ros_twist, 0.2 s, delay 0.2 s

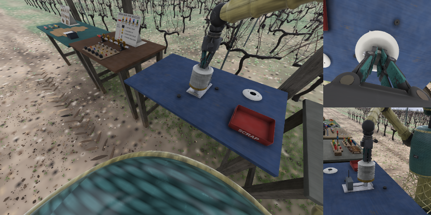R 810 38 225, 0 0 -100, 28 96 0, 11. Base. Camera 121 30 557, 60 26 -76, 40 -92 0

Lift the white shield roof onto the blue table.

twist: {linear: {x: 0.002, y: -0.003, z: 0.098}, angular: {x: 0.00, y: 0.00, z: 0.00}}
gripper: {position: 0.000}
cmd_vel: {linear: {x: 0.000, y: 0.000}, angular: {z: 0.00}}
